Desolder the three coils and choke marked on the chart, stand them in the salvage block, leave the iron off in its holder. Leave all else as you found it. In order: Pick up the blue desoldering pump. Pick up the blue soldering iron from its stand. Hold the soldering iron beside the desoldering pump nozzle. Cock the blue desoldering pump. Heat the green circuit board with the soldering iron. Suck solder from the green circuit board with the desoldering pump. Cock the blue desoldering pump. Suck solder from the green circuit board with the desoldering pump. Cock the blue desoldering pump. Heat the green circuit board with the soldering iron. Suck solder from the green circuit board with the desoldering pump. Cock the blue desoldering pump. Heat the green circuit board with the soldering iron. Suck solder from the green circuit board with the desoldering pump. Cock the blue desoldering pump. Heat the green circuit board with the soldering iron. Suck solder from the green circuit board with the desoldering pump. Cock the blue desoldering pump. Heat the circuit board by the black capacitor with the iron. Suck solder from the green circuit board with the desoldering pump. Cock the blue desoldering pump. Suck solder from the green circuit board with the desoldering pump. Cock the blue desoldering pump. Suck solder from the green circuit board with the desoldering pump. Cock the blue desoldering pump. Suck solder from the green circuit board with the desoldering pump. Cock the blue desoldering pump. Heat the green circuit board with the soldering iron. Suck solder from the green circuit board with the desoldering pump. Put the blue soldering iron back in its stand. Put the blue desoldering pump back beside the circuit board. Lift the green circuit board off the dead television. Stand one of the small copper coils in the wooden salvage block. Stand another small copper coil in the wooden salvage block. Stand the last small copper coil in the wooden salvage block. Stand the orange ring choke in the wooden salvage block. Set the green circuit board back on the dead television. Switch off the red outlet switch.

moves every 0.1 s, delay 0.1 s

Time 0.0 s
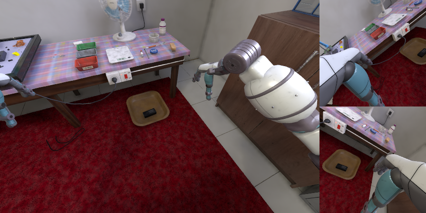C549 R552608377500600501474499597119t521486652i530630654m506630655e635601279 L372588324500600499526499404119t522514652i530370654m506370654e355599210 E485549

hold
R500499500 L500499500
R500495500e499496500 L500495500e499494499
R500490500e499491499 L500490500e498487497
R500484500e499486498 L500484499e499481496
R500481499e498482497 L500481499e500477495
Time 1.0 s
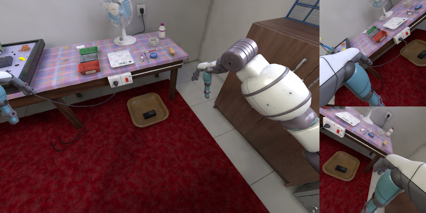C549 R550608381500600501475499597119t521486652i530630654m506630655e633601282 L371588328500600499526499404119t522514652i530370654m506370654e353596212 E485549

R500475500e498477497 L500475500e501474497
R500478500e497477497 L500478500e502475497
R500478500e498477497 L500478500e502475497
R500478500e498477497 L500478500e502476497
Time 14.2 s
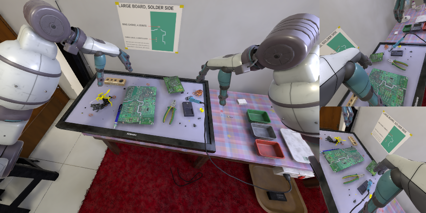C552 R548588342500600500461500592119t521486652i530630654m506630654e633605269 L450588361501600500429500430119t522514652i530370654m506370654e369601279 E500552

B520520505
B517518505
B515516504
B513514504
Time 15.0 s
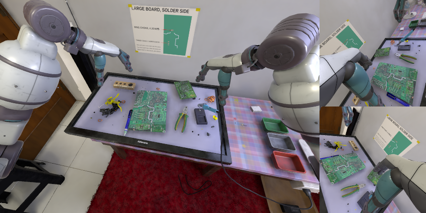C552 R548588342500600500461500592119t521486652i530630654m506630654e632605269 L450588361501600500429500430119t522514652i530370654m506370654e368601279 E500552

B503503501
hold
hold
hold
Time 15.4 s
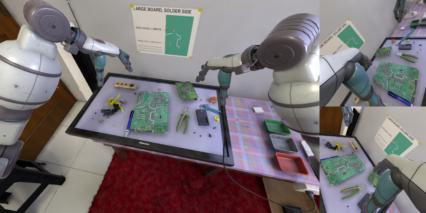C552 R548588342500600500461500592119t521486652i530630654m506630654e633605269 L450588361500600500429500430119t522514652i530370654m506370654e369601279 E500552

R483512506499494501500t500501500i500499500m500499500
R465523512498488502500t500504501i500496501m500495500
R454531515497485502500t500507501i500493501m500492500
R453530514497485502500t500509501i500491501m500490500
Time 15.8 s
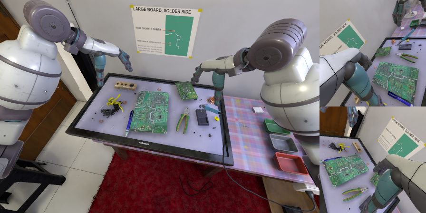C552 R539593345499600498451501587117t521489653i530626654m506627654e626609273 L450587361500600500429500430119t522514652i530370654m506370654e368601280 E500552

R453531511498485502500t500510500i500490500m500490500
R453530508499486502500t500510500i500490500m500490500
R453530506499486502500t500510500i500490500m500490500
R452530505500486502500t500511500i500490500m500489500
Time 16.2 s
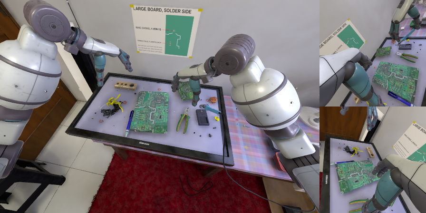C552 R523604349498600494436503577093t522501653i530614655m506615654e617614278 L450588361500600500429500430119t522514652i530370654m506370654e369601280 E500552

R452531504500486502500t500511500i500490500m500489500
R452531501500486502500t500511500i500490500m500489500
R452530499500486502500t500510500i500490500m500490500
R452531497501487502500t500510500i500490500m500490500
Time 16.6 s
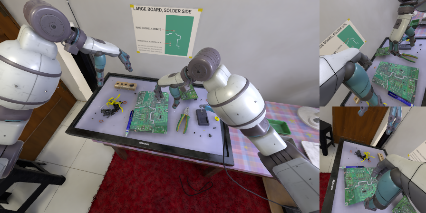C552 R501618350498600492421503561063t522516653i530599655m506599655e602620283 L450588361500600500429500430119t522514652i530370654m506370654e369601280 E500552

R452531495501487502500t500509500i500489500m500489500
R453531493501487501500t500509500i500494500m500495500
R454531492502487501500t500502500i500495500m500495500
R454532490502487501500t500503500
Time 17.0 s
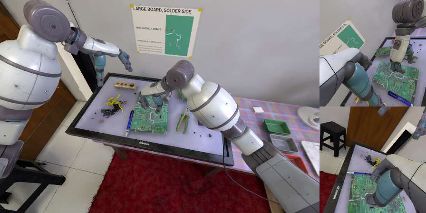C552 R482630348498600493411502546041t522527653i530588655m506589655e590625285 L450588361500600500429500430119t522514652i530370654m506370654e369601280 E500552

R454532488502487501500t500499500m500499500
R455532487502487501500t500506499i500495499m500498499
R456532486503487501500t500501500i500499500m500499500
R457533484503487500500t500502500i500499500
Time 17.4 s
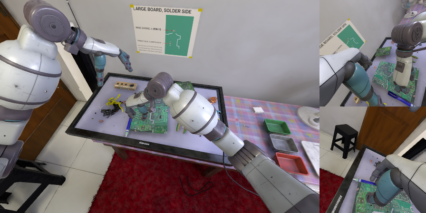C552 R464643344499600495404501528034t522530653i530584655m506586654e579629286 L450588361500600500429500430119t522514652i530370654m506370654e369601280 E500552

R458534483504487500500i500502500
R461532483504487500500
R476521489
R491507496501497501500
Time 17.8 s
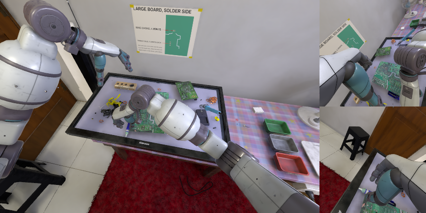C552 R448656337501600499401501510035t522530653i530585655m506586655e569631285 L450588361500600500429500430119t522514652i530370654m506370654e369601280 E500552

R500500500
hold
hold
R500514499
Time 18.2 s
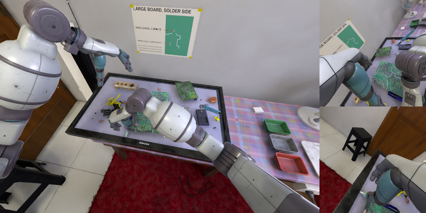C552 R447657337500600500400500510035t522530653i530585655m506586655e569631285 L450587361500600500429500430119t522514652i530370654m506370654e368601280 E500552

R500528498
R500535498
R500530499
R500525500
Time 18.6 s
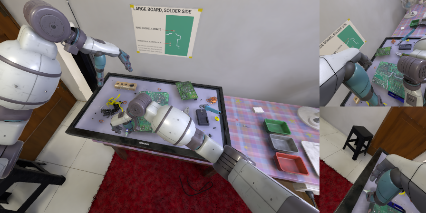C552 R447667336500600499400500510035t522530653i530585655m506586655e569634281 L450588361500600500429500430119t522514652i530370654m506370654e369601279 E500552

R500521500
R500514503
R501509507
R502506511
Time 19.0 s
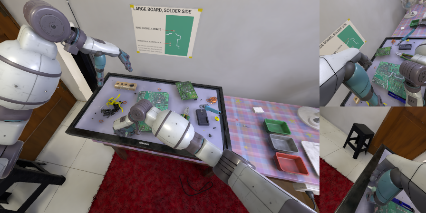C552 R447674337499600499400499510034t522530653i530585654m506586655e568635280 L450587361500600500429500430119t522514652i530370654m506370654e369601280 E500552

R502506513
R501503513
R502501512t498500500
R502501508
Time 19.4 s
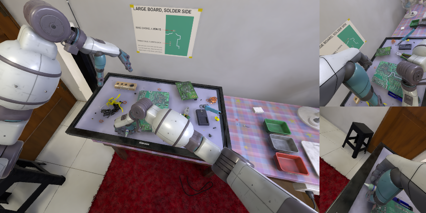C552 R447675341500600500400500510034t523531653i530585654m506586655e568634281 L450588361500600500429500430119t522514652i530370654m506370654e369601280 E500552

Rt497499500
hold
hold
R501501501t499502500i500497500m500496500
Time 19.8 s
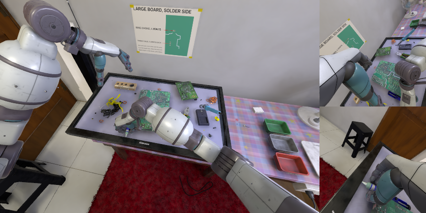C552 R447676343500600500401500510033t522531653i530585654m506586655e567634282 L450587361500600500429500430119t522514652i530370654m506370654e369602280 E500552

Rt499504500i500495500m500495500
Rt499504500m500495500
Rt499504500i500495500m500495500
Rt499504500i500495500m500495500
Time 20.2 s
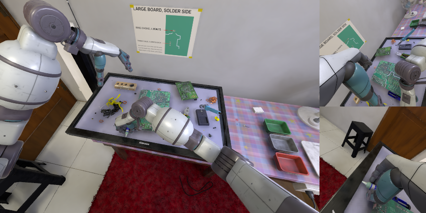C552 R448676343500600500401500510025t523535653i530581654m506580655e567634282 L450587361500600500429500430119t522514652i530370654m506370654e369602280 E500552

Rt499504500i500495500m500495500
Rt499505500i500495500m500495500
Rt499505500i500495500m500498500
Rt499500500i500495500m500500499
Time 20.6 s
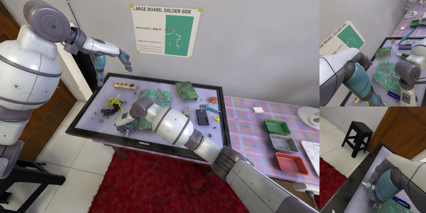C552 R448676343500600500401500510017t523537654i530575655m506575655e567634282 L450587361500600500429500430119t522514652i530370654m506370654e369602280 E500552

Rt499511497i500494498m500496498
Rt501522493i500488495m500492497
Rt502531488i500483492m500490496
Rt502530489
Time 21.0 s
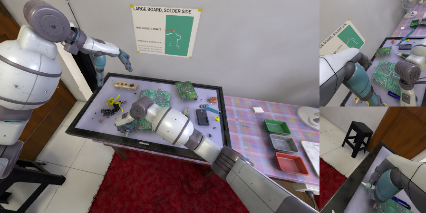C552 R448676343500600500400500510014t523538653i530573654m506574654e567634282 L450588361500600500429500430119t522514652i530370654m506370654e369602280 E500552

Ri499482493m501490496
hold
hold
R493499501
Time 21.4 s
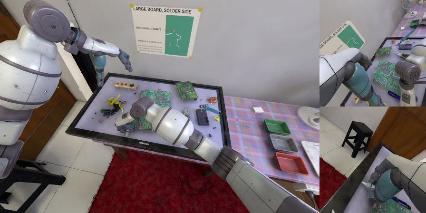C552 R448676343500600500400500510013t523539653i530573654m506574654e567634282 L450588361500600500429500430119t522514652i530370654m506370654e369602280 E500552

R486496502
R484487502
R487478501t501523493i499486495m500492497
R492467501t501520493i499487495
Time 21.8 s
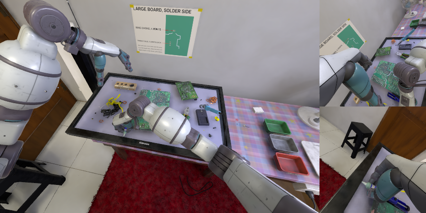C552 R443672343500600500400500510013t523539653i530573654m506574654e563633285 L450588361500600500429500430119t522514652i530370654m506370654e369601279 E500552

R495460500
R498453501m500493497
R499454500
R499470500t501522493i500486495m501493497
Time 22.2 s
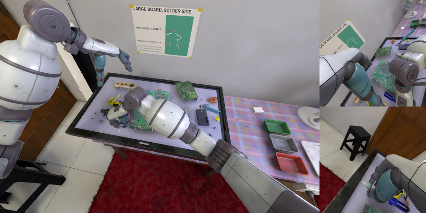C552 R441656344500600500401500510014t523539653i529573654m506573654e562629290 L450588361500600500429500430119t522514652i530370654m506370654e369601280 E500552

R499488500t501525491i500484494m501492496
Rt501528490i500483493m501490496
Rt502529490i500482493
hold
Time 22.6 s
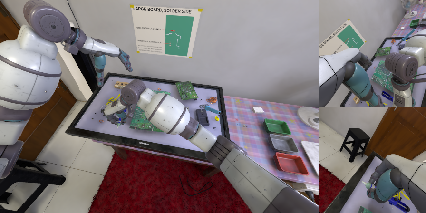C552 R441651344500600500400500510013t523539653i530573654m506573654e562628291 L450588361500600500429500430119t522514652i530370654m506370654e369601279 E500552

R502499500498503500500 Lt500497501i500503501m500503500
R504497499493509502500 Lt500494501i500507501m500507500
R506495499489513503500 Lt500491501i500509501m500510500
R506495499488515503500 Lt500490500i500509500m500511500
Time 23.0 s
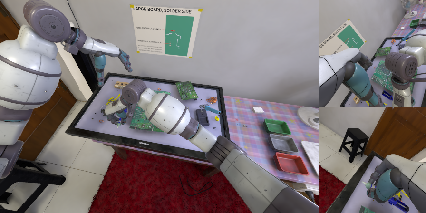C552 R442650343498600494402499518013t523539653i530573654m506573655e562629289 L450588361500600500429500430112t522509653i530377655m506375654e369602279 E500552

R506494500488515502500 Lt500490500i500509500m500510500
R506495500488515502500 Lt500490500i500510500m500510500
R505494501488515503500t501523493i499486495m500491496 Lt500489500i500510500m500510500
R505494501488515503500t500520494i499487496m500492497e503506492 Lt500489500i500510500m500511500
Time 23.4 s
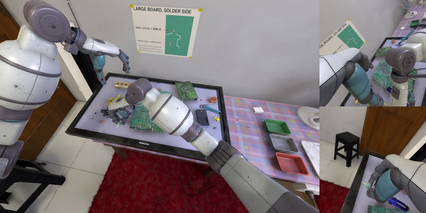C552 R444648342491597478407500538013t523539653i530573654m506573655e562632285 L450588361500600500429500430086t522496653i530389655m506389654e369602279 E500552

R505494501488515503500m500492496e509500499 Lt500489500i500510500m500511500
R506494501488514502500e512498501 Lt500489500i500511500m500511500
R506493502488514502500e512497501 Lt500490500i500511500m500511500
R506493502487514503500e514496501 Lt500491500i500510500m500506500
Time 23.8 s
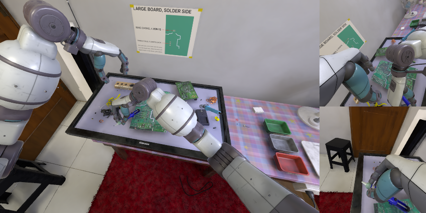C552 R445645342483592466416504554014t523539653i530573655m506573654e565632285 L450587361500600500429500430062t522483653i530401655m506401655e369601280 E500552

R506492503487515503500e514496501 Lt500493500i500505500m500505500
R506492503487515503500e509501497 Lt500498500i500503500m500504500
R506492503488515503500 Lt500498500
R506493503488514503500 Lt500496499i500505499
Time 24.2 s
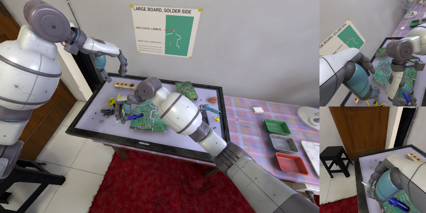C552 R447641343469583454430513570014t523539653i530573655m506573654e570632284 L450588361500600500429500430044t522474653i530411655m506410654e369602279 E500552

R506492504487514503500 Lt499500500i500501500
R506492504487514502500 Lt499500500i500499500
R506492504487514502500
R506492505487514503500
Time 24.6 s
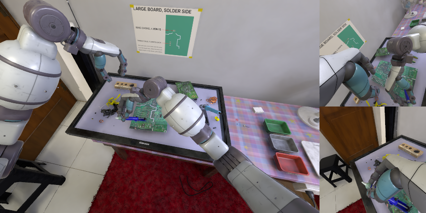C552 R449638344456573447444524580014t523539653i530573655m506573654e569635280 L450587361500600500429500430041t521473653i530412655m506411654e369601279 E500552

R507491506487514503500e503503495
R507492505487513503500e511497500
R507492506487513502500e513495502
R507492506486513503500e508499498
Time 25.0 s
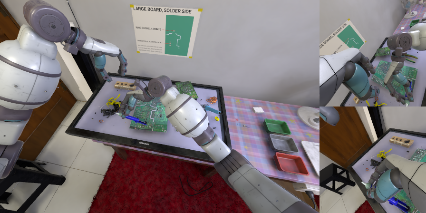C552 R451634346444562445457535583014t523539653i530573655m506573654e571635279 L450587361501600500429500430041t521473653i530411655m506411654e369602280 E500552

R508492507486514503500
R508492506486514503500
R508491507487513503500
R508491507487513503500
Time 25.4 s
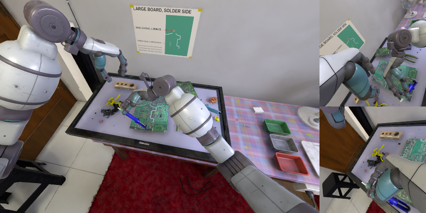C552 R454630349429547447473551581014t523539653i530573655m506573654e573636277 L450588361500600500429500430041t521473653i530411655m506411654e369602279 E500552

R509492508486513503500
R509493507486513503500
R509492507486513503500
R509492508486513503500
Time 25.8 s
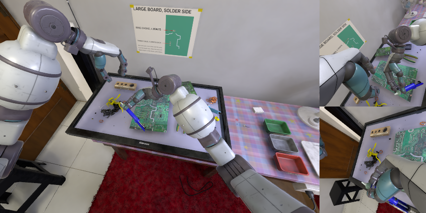C552 R457626352418534453485565574014t523539653i530573655m506573654e572638274 L450588361500600500429500430041t521473653i530411655m506411654e369602279 E500552

R510493508486513503500
R510493508486513503500
R510493507486513503500e502502497
R511492508486512503500e511497501
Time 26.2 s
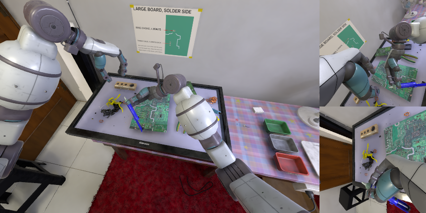C552 R460623356409522464494578562014t523539653i530573655m506573654e571640271 L450588361500600500429500430041t521473653i530411655m506411654e369602279 E500552

R512494508485512503500e514496502
R512493508485512503500e508499499
R512495507485513503500 L505501498501504501500
R512493508486512503500 L513502495502511502500
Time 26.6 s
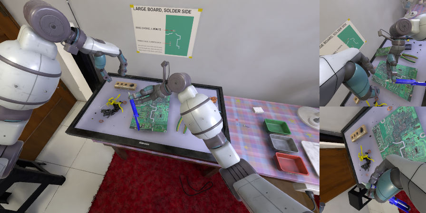C552 R465619359403511477500589545014t522539653i530573655m506573654e574640271 L450588361500600500428500430041t521473653i530411655m506411654e369601280 E500552

R512494507486512503500 L520505491503516503500
R512494508485512504500 L522507490504518503500
R512495507485512504500 L521509488503519503500
R513495507485512504500 L519509487503519503500
